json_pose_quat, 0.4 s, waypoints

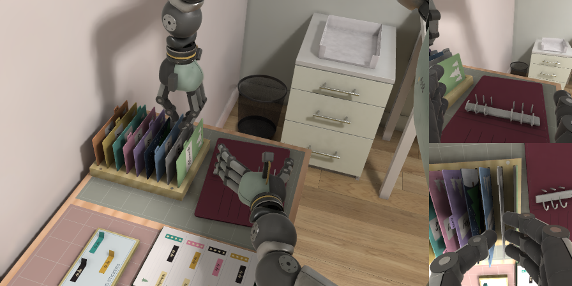R 567 -153 152, 0 0 -100, -100 8 0, 8, tips 0 -13 145, 23 12 146, 0 12 147, -23 12 146. L 387 -97 110, 26 -95 -15, -96 -25 -8, 126, tips 0 76 145, 23 -74 147, 0 -74 147, -23 -74 147. Base. Camera 352 633 747, 13 -76 -63, -98 -21 6
{"right": {"position": [0.567, -0.153, 0.152], "rotation": [0.000, -0.679, 0.734, -0.002], "gripper": 0.008, "thumb": [0.000, -0.013, 0.145], "index": [0.023, 0.012, 0.146], "middle": [0.000, 0.012, 0.147], "ring": [-0.023, 0.012, 0.146]}, "left": {"position": [0.387, -0.097, 0.110], "rotation": [0.373, 0.585, -0.485, 0.533], "gripper": 0.126, "thumb": [0.000, 0.076, 0.145], "index": [0.023, -0.074, 0.147], "middle": [0.000, -0.074, 0.147], "ring": [-0.023, -0.074, 0.147]}, "base": [0.000, 0.000, 0.000]}

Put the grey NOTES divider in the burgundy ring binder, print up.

{"right": {"position": [0.562, -0.164, 0.105], "rotation": [-0.001, -0.674, 0.739, 0.001], "middle": [0.000, 0.013, 0.147]}, "left": {"position": [0.387, -0.098, 0.110]}}
